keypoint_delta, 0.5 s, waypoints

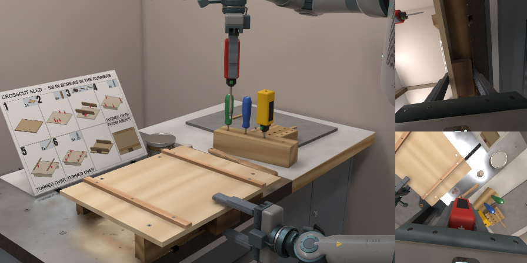R 102 310 1434, 2 100 0, 4 -1 100, 42. L 57 581 1102, -74 0 68, 0 100 0, 70. Base. Camera 624, 0 32 95, 100 -1 0

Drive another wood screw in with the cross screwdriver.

R446559377500500509498501489 L500500500500500500500500499 B500500500
